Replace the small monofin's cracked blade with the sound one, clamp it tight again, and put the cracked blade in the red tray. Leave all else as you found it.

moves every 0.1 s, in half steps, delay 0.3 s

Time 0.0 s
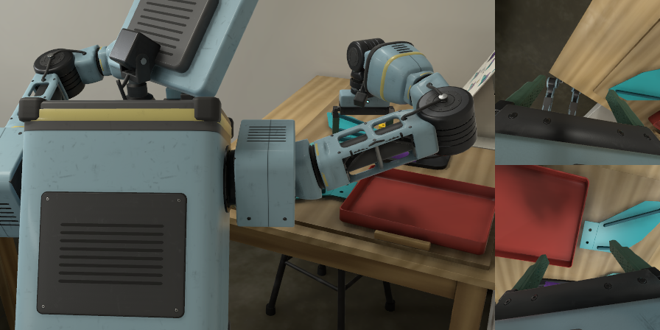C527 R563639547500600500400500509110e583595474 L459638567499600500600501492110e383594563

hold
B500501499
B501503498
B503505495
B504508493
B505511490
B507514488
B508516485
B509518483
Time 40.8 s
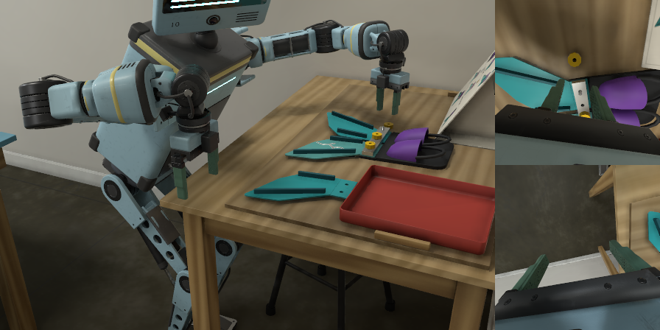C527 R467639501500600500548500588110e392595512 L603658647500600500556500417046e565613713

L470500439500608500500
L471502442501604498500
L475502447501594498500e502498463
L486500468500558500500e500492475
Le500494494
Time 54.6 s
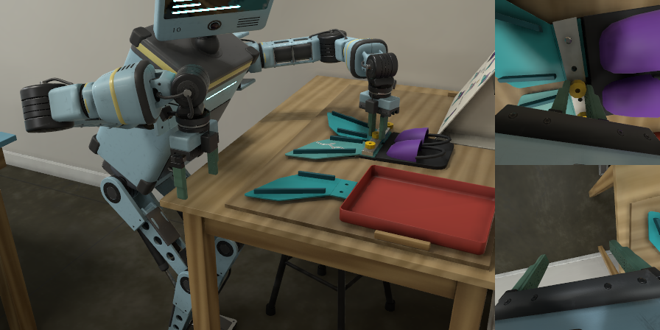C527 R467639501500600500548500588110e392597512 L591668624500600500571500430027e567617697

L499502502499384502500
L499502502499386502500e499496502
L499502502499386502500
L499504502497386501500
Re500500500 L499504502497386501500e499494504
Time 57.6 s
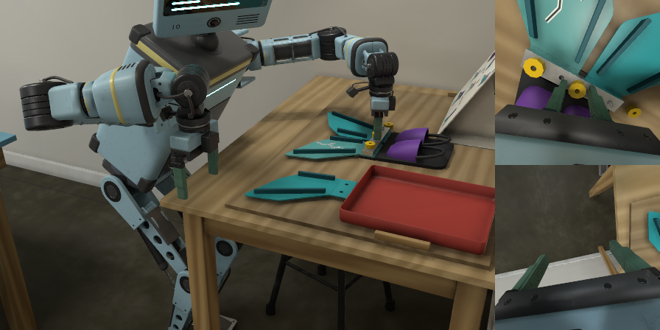C527 R467639501500600500548500588110e392596512 L591668624500600500529500596038e567614697

L500500500500614500500
L500502500501614498500
L500500500499614497500e500496500
L500500500500614500500
L500500500500614500500
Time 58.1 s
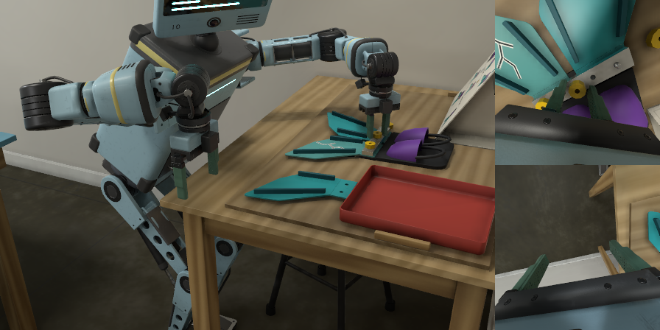C527 R467639501500600500548500588110e392596512 L591668624500600500598500520038e567615697

L500504500501614498500
L500498500501614498500
L500498500501614498500
L500500500501614498500
L500502500501614498500
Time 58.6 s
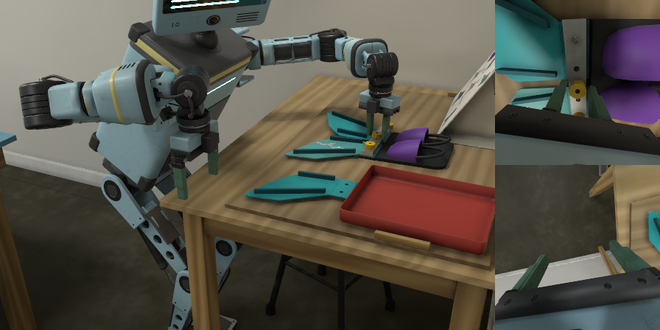C527 R467639501500600500548500588110e392595512 L591668624500600500565500424038e567616697

L500500500500614500500
L500500500500614500500e501496498
L500500500501614498500
L500500500501570498462
L500500500500482500500
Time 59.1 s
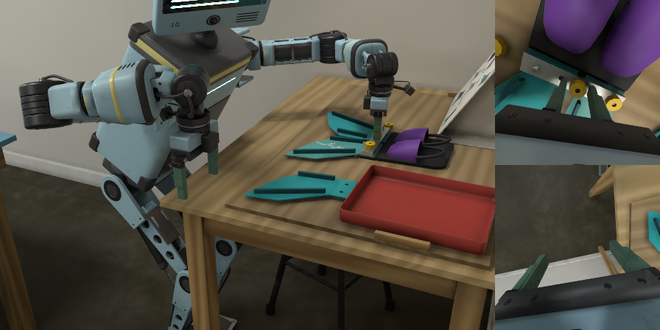C527 R467639501500600500548500588110e392595512 L591668624500600499465499406038e567618697

L500500500499414502500
L500500500499388502500
L500502500499384502500
L502502501499386502500e500494500
L502502501499386502500
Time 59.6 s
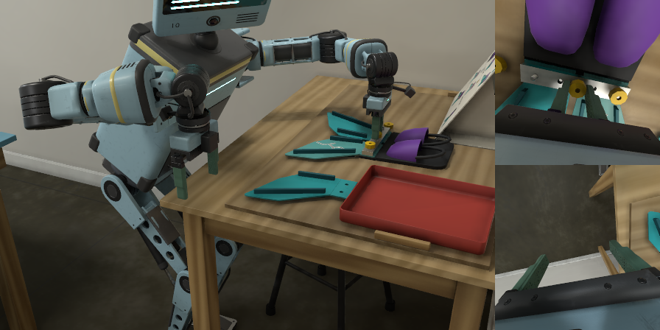C527 R467639501500600500548500588110e392595512 L591668624500600500464500407028e567617697

L502502501499386502500
L501504503497386501500
L501504503497384501500e501496504
Re500502500 L501504503499384502500
L499504502499386502500
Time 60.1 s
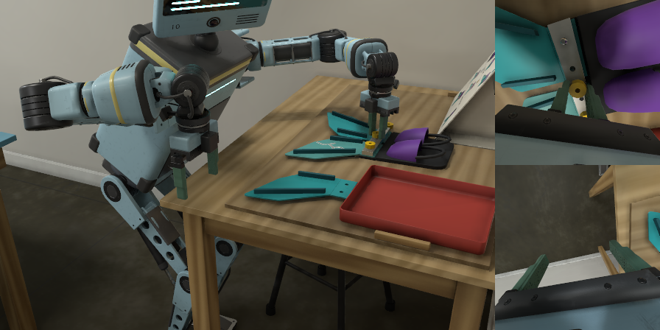C527 R467639501500600500548500588110e392596512 L591668624500600500565500424028e567616697

L499504502499386502500
L499504502499386502500
L499504502501386504500
L499504502499386504500
L499504502499386504500
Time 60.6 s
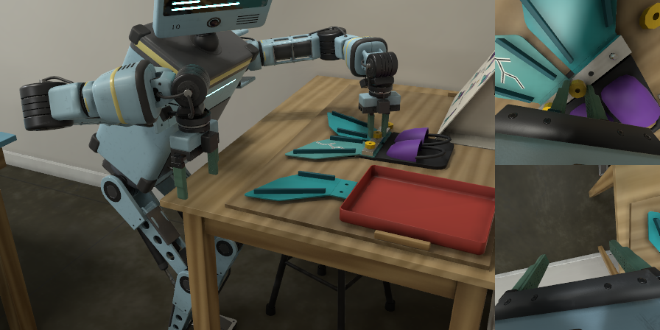C527 R467639501500600500548500588110e392596512 L591668624501600499598499521028e567614697

L499504502499386504500
L497504501499386504500
L497504501499386502500e499496502
L497504501497386501500
L497504501497386501500
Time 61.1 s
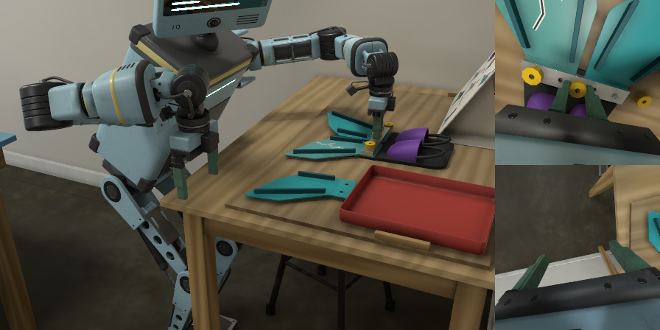C527 R467639501500600500548500588110e392596512 L591668624501600500529500596028e567614697

L498504499497386501500e499492502
L498504499497386501500
L498504499497386501500
L498504499497400501500
L498504499499442502500
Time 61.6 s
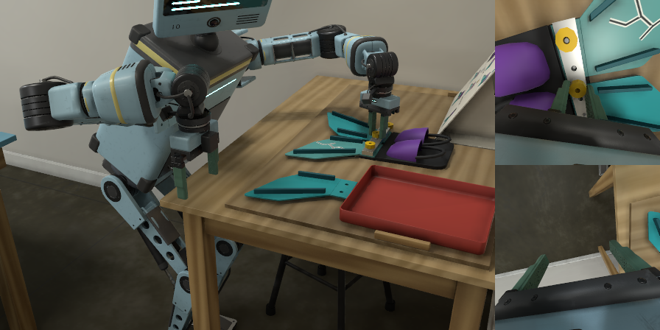C527 R467639501500600500548500588110e392596512 L591668624501600500430500572028e567613697

hold
hold
L500504500499548502510
L500502500500596500500
L500500500500614500500e502498501
